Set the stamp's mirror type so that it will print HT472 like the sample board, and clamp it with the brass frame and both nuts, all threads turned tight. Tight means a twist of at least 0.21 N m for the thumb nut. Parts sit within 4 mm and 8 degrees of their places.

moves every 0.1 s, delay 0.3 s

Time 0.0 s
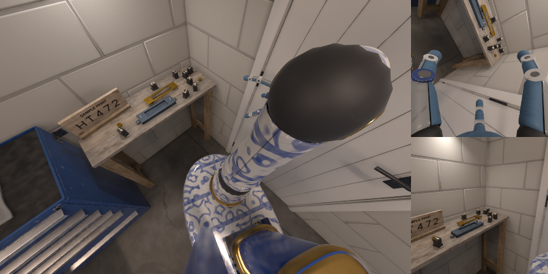C561 R550604354439561551531459586142t500418647i571541647m429541647e531528278

hold
Rt500506500i495497500m505497500
R500502500t500512500i490494500m510494500
Rt500511500i490494500m510494500
Rt500509499i491495499m509495499
Rt500506500i491495500m509495500
Rt500505500i490495500m510495500
R500500500t500506500i490494500m510494500
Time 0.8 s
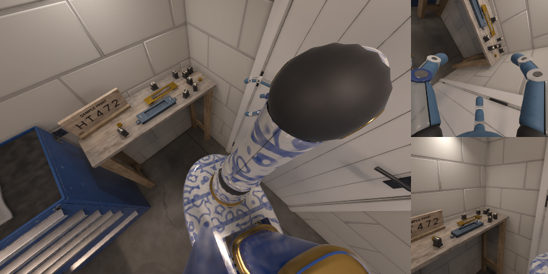C561 R550604354439561551531459586124t500430647i560535647m440535647e531528278

Rt500507500i490494500m510494500
Rt500508500i490494500m510494500
R498500502t500508500i490494500m510494500
R491500509498502501500t500508500i490494500m510494500
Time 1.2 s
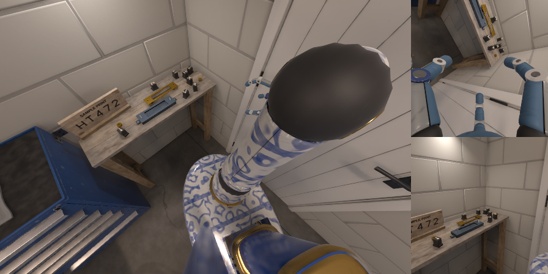C561 R550604354439561551531459586104t500437647i550529647m450529647e531528278

R479499518496505503500t500508500i490494500m510494500
R466498527494507505500t500508500i490494500m510494500
R452497532491510507500t500511500i495497500m505497500
R438497534489512509500t500512500i496498500m504498500e487500491
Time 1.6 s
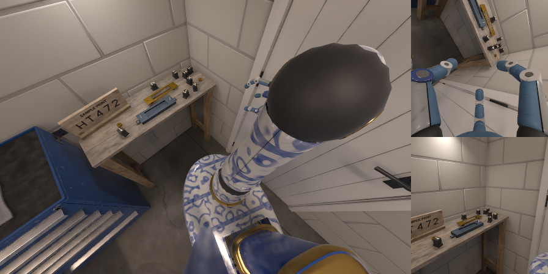C561 R548605356440561551533461586076t500448647i537521647m463521647e531528278

R424497531488515511500t500512500e485500489
R414497524486517513500t500504499i491495498m509495498e484500486
R407499512484518514500t500501500i499499500m501499500e484501483
R406502500484520515500t500502500e484502480
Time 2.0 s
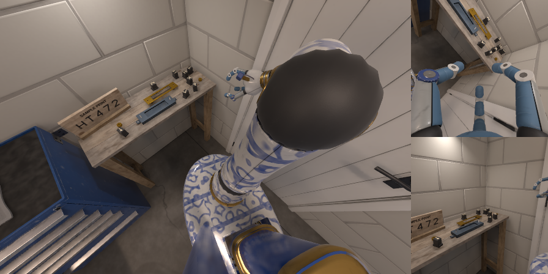C561 R526604370440562551549478584056t500461647i530517647m470517647e527528275

R409505488484520514500e485503478
R418509477485519513500i502501500m498501500e486503478
R430512471486518512500e489504479
R443513468488517511500e491504480
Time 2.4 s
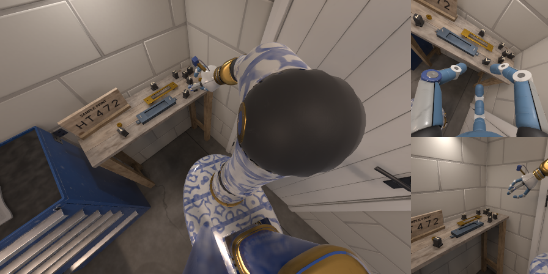C561 R487604374442562553572508569049t500465647i527516647m473516647e521529269

R457512470490514509500e493504483
R470510476493510506500e495503487
R482507483495507504500
R492503491
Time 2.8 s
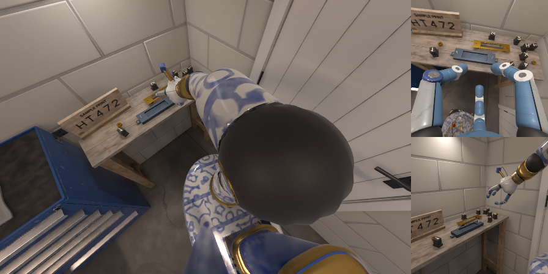C561 R460609362446564556584532545050t500467647i529516647m471516647e516530260

R498501497
hold
hold
hold
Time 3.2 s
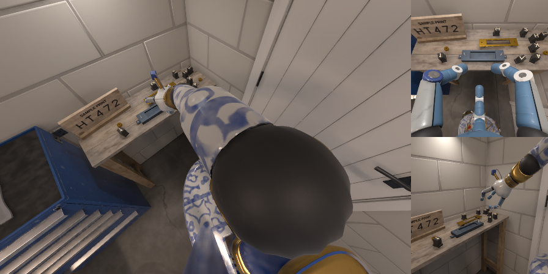C561 R453612356448564556585538535050t500467647i529516647m471516647e514531256

B501500501
B506498504
B513496509
B520495514
B526493518
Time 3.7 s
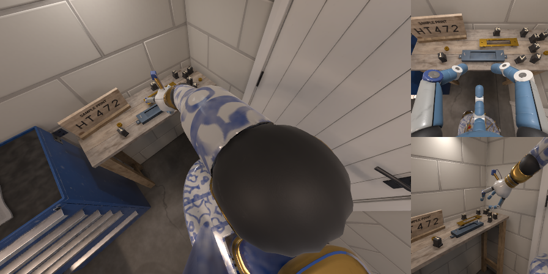C561 R453612357448564556585538535050t500467647i529516647m471516647e514531256

B532492523
R500500501 B537490527
B541489529
B545488531
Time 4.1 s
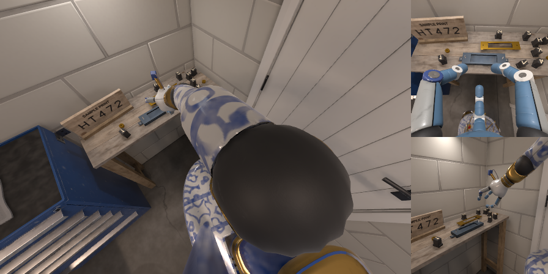C561 R453612357448564556585538536050t500467647i529516647m471516647e515531257

B548488534
B550488535
B550488536
B550487535
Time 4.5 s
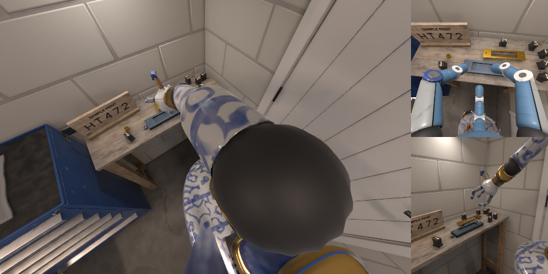C561 R453612357448564556585538536050t500467647i529516647m471516647e514531257

B549487535
B547488533
B544489531
B540490528
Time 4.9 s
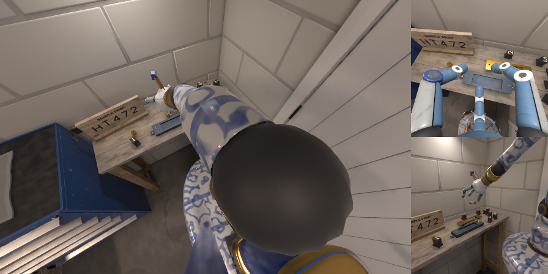C561 R453612357448564556585538536050t500467647i529516647m471516647e514531257

B535491524
B529492520
B523494517
B517496512
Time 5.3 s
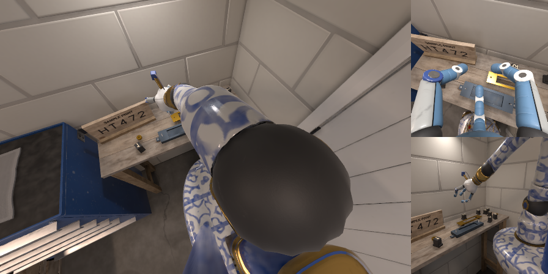C561 R453612356448564556585538535050t500467647i529516647m471516647e514531256

B510497507
hold
hold
hold
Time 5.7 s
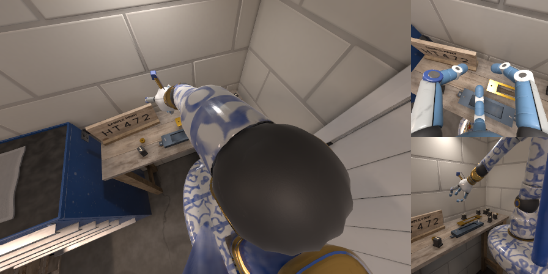C561 R453612356448564556585538535050t500467647i529516647m471516647e514531256

hold
hold
hold
hold
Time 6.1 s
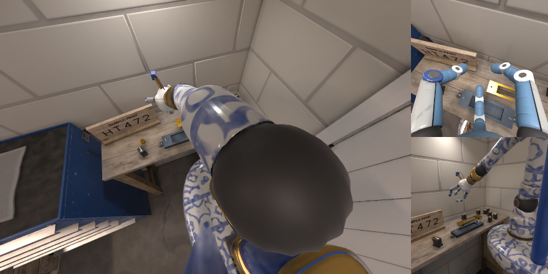C561 R453612357448564556585538536050t500467647i529516647m471516647e515531257

hold
R499498501502497499500
R497496503504493497500
R496493505506489494500
R495491508508485492500
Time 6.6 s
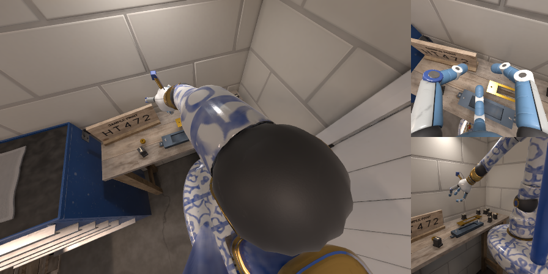C561 R453612357448564556585538536050t500467647i529516647m471516647e514531256

R495489510511482491500
R495487512514478489500
R495486513517474487500
R497486516520471486500
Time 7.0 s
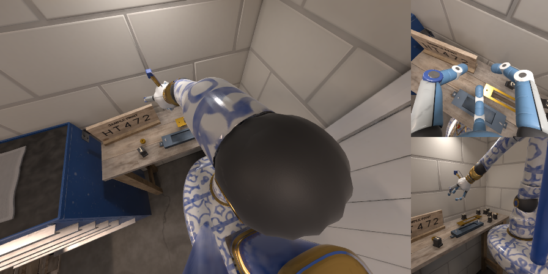C561 R452609358445564553581528551050t500467647i529516647m471516647e515530259

R500486519522469485500
R504487521524467483500
R508489522526465481500
R512492524528463480500
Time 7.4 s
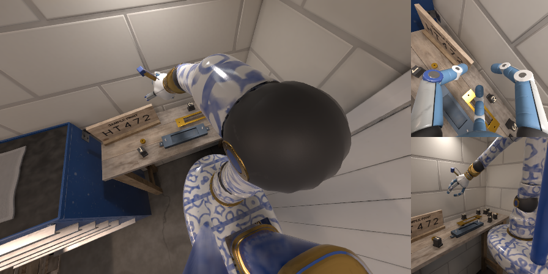C561 R450605363439563548564503577050t500467647i529516647m471516647e518529267

R517496526530461480500
R523500527530460479500
R528504528530460478500
R532508528529459478500
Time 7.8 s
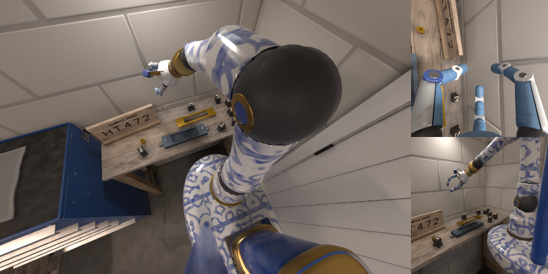C561 R452599373434565537507456590050t500467647i529516647m471516647e521528279

R537512527528458477500e506507532
R542515526526458477500e504508530
R543517524524458477500e504509530
R547520522521458478500e505510529
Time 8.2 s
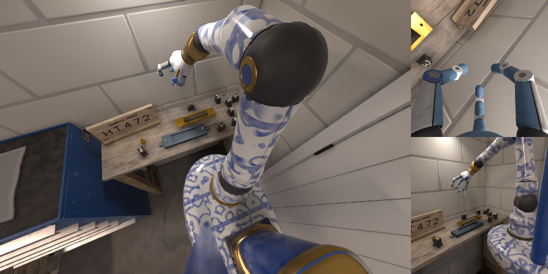C561 R464601384436572528445432549050t500467647i529516647m471516647e525530293

R549521520518459479500e505510528
R549520517514460479500e504511526
R549519514511461480500e504511524
R547518511509464482500e503511522
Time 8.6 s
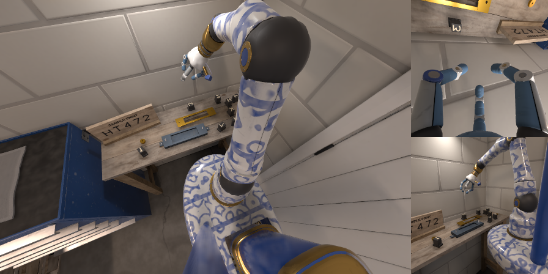C561 R483608394448583518415451481050t500467647i529516647m471516647e527534305

R545516509506467485500e502511519
R541514507504470486500e502511518
R536512506502473488500e502509515
R532510503500477490500e501508513
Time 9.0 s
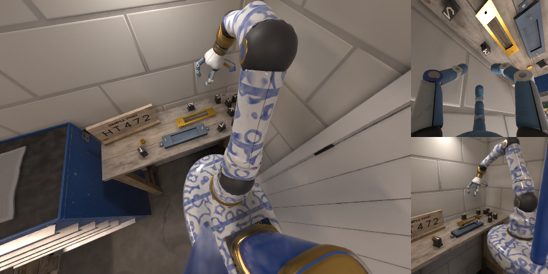C561 R504617400466594508431481430050t500467647i529516647m471516647e529539316

R527508502499481491500e500507511
R520505502499486493500e500505507
R514503501500490495500e500503505
R508502500500494497500
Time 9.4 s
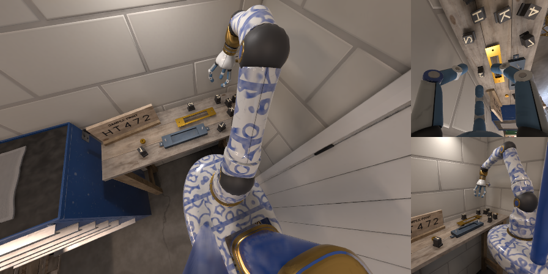C561 R521623402481598500463493408050t500467647i529516647m471516647e530543323

hold
hold
hold
R498506502
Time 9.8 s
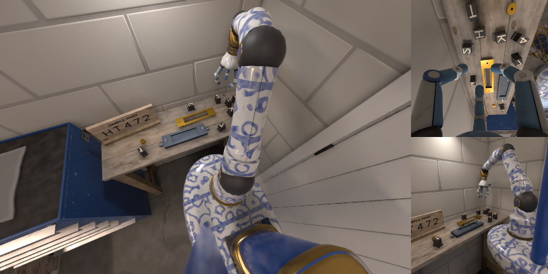C561 R527625402488599497477494403050t500467647i529516647m471516647e530544325

R496514506500500498500
R492526511501499496500
R489535515502499495500
R487540517502498495500
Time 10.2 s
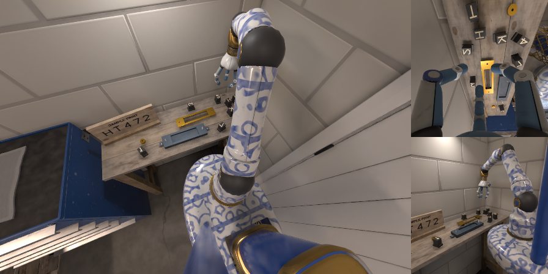C561 R527626403489599496478494403050t500467647i529516647m471516647e530545326

R488539516502498495500
R491530512502499496500
R494519508502500497500
R497509504
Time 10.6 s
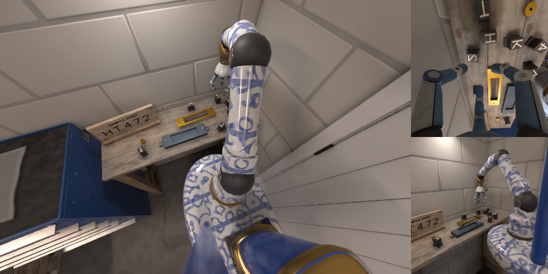C561 R523641409496600498480497402050t500467647i529516647m471516647e527550333

hold
hold
hold
R500500500
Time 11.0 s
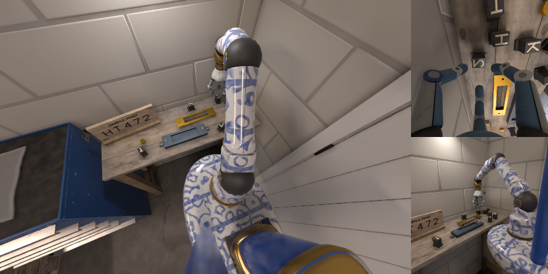C561 R521649412500600499480499402050t500467647i529516647m471516647e524555337

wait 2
R500505500t500502500i498499500m502499500
R500510500t500506499i492496498m508496498
R500518500t500502499i497499499m503499499
R500522501t500499500i501501500m499501500
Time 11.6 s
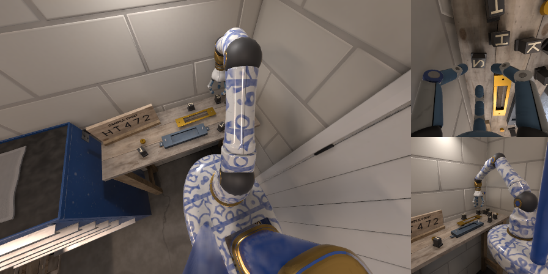C561 R521649412500600500480500402050t500467647i529516647m471516647e524555337

R500523501501500499500t500498501
R500521500e504507506
R499515499
R500509500
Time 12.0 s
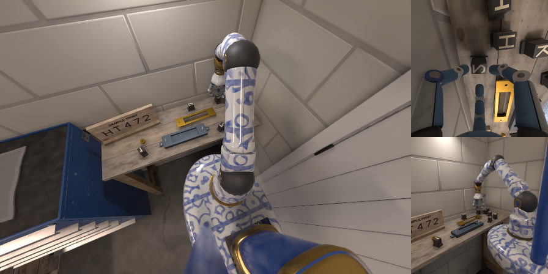C561 R521656413500600500480500402043t500470646i525515646m475515646e525557340

hold
R500501500
hold
hold
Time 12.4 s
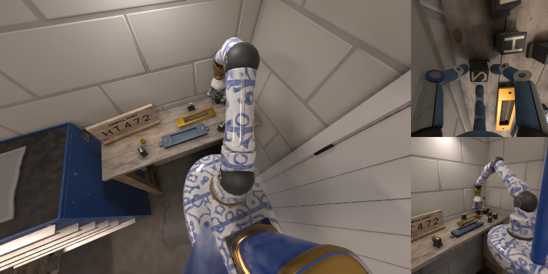C561 R521662413500600500480500402047t500469647i527516646m473516646e525560342

hold
Rt500506500i496498501m504497501
Rt500512500i491495501m509495501
Rt500513500i490494500m510494500
Rt500501499i498498499m504497499
Rt500503497i494494496m503498497
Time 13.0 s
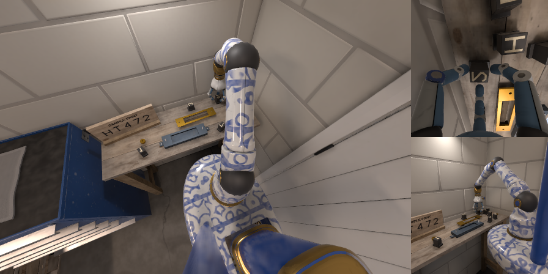C561 R521663413500600500480501402043t500472647i526515647m474515647e525560342

Rt500508495i489490493m507496495
Rt500512495i487489493m510495495
Rm507496496
R500496500m506497498
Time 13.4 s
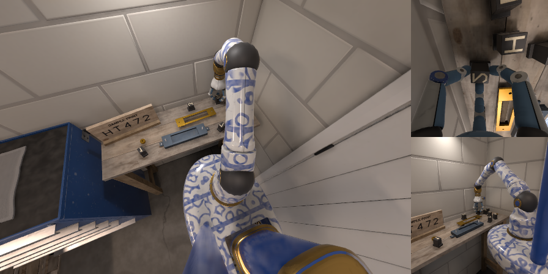C561 R521663413501600500480501402033t500475647i522515647m482510645e525560342

R500491500t500508497i493491497m501499500
R500483500
R500475500i494491496
R498471496500504500500i493490496m502499499
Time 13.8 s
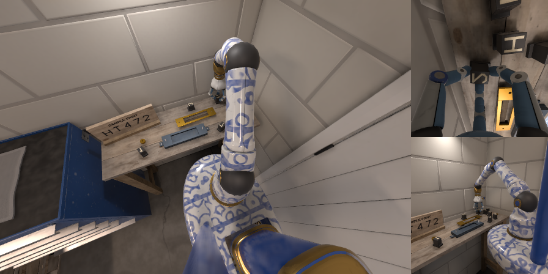C561 R521662413500600500480500402030t500475646i521515646m485509644e525560341

R493472491500511500500
R485479482499522501500t500510496i491489495m504498497
R478488473499533501500t500511496i490488494m505497497
R473494467499540500500i489488494m505496497
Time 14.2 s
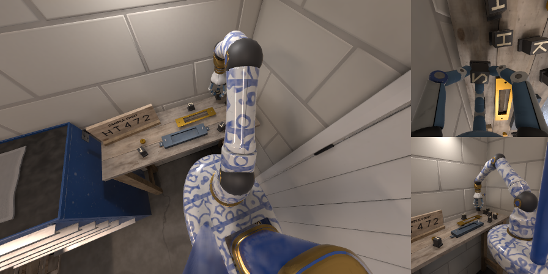C561 R520652412500600501476501403031t500475646i522514646m484509644e525556338

R470496464499543500500
R470497464499544500500i489487494
R470497464499545500500m505497498
R470497463499546500500
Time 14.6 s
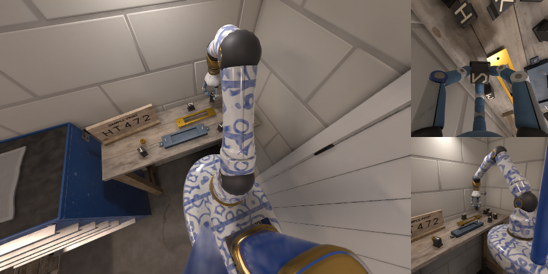C561 R510647400500600500433500426030t500475646i522514646m485509643e520548329

R470497463499546500500
R470498463499546500500
R469498463499546500500
R469497463499545500500
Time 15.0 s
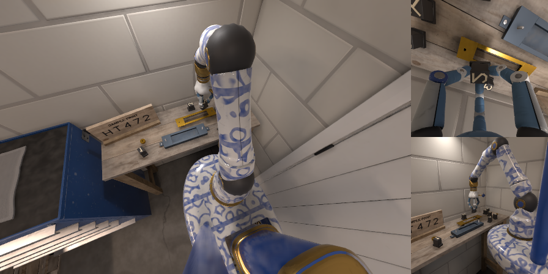C561 R498646385500600501402500483030t500475646i522514646m485509643e512541318

R470497463499545500500
R470497464499546500500
R470497464499546500500i490487494m503497498e491495477
R470498463499545500500
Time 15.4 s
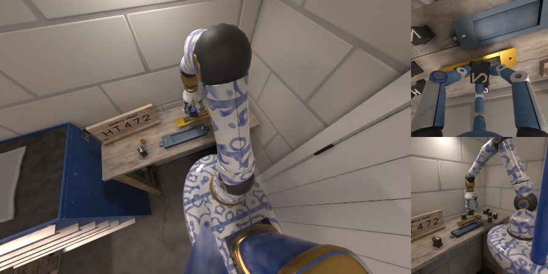C561 R484645369500600501412500547030t500475646i522514646m485509643e508536307

R470497463499545500500
R472499466499544500500
R474502469499539500500
R480508476500531500500
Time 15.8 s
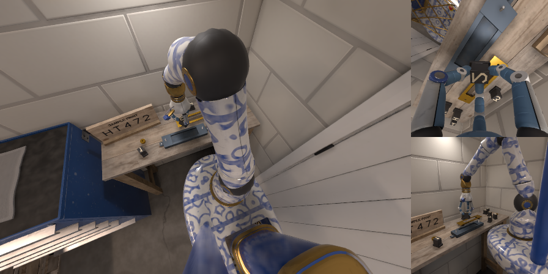C561 R473644356500600500452500588030t500475647i522513646m485509643e504534297

R488515485500520500500
R495518493499510501500
R498515498i490486494m502498499
R500509500
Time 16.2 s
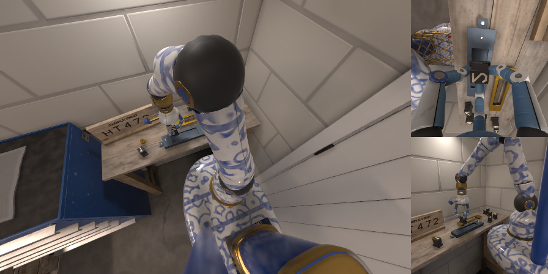C561 R462646342500600500509500600030t500475647i522513646m485508643e502533292

R500504500t500508497i493490496m498500501
hold
Rt500509497
Rt500510496i492491496m503499498
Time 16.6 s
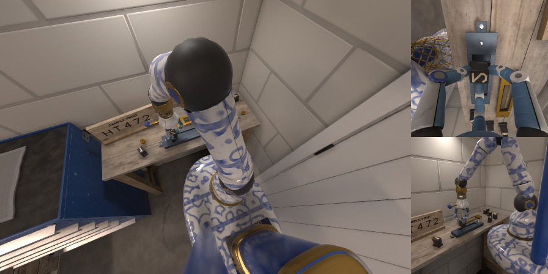C561 R461652341500600499515501599030t500475647i523513646m485509643e499535293

hold
Ri492490496m502500499
Rt500510496i492489495
Ri491489495
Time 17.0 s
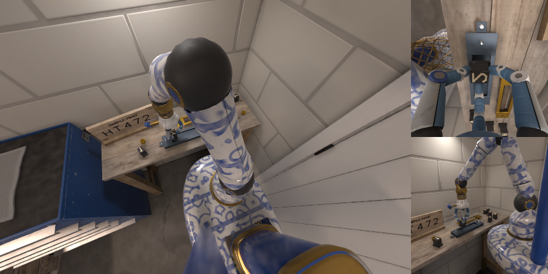C561 R461652341500600499515501599031t500475646i523513646m484509644e498535293

R500501500502500500500m502499499
R500503499505500501500t500510496i490488495m502498499
R500505499506499503500t500511496
R500505499507499503500m503498499
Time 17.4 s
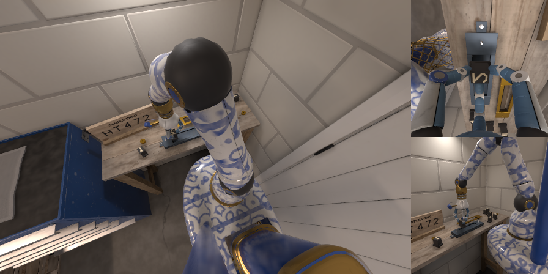C561 R461652341499600500515500599031t500475646i523514646m485509643e498535293

R500505500507499503500i489488494m503498499
R500506499
R500506499502500501500
R500505500
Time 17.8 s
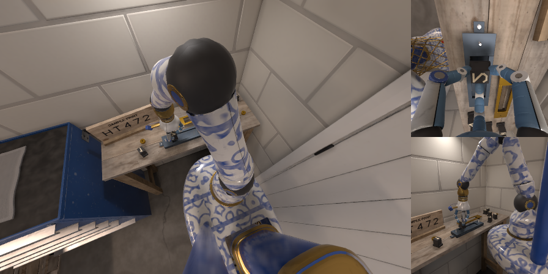C561 R460654341496600509514492599030t500475646i523514646m485509643e499534291

R500505500
R501504499
R501502498
R501501499497500499500
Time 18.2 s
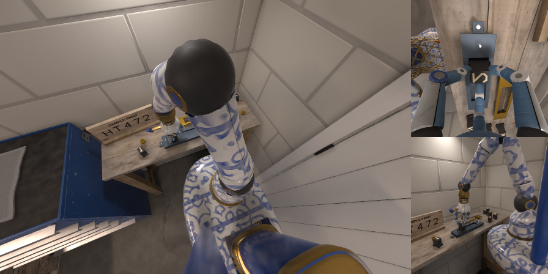C561 R460656341495599512514489598030t500475646i523514646m485509644e499534291

R499501502494500498500
R498503504492500497500
R497503504492500497500
R497502502494500498500
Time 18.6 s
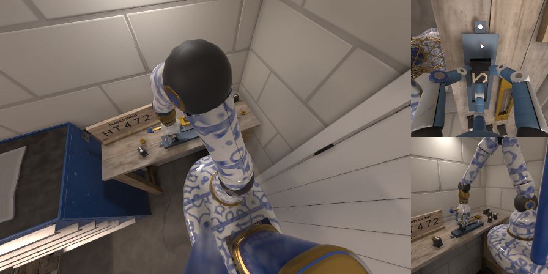C561 R460657340496599509514492599030t500475646i523514646m485509644e498534292

R496502500
R497503499
R499504500
R500503500
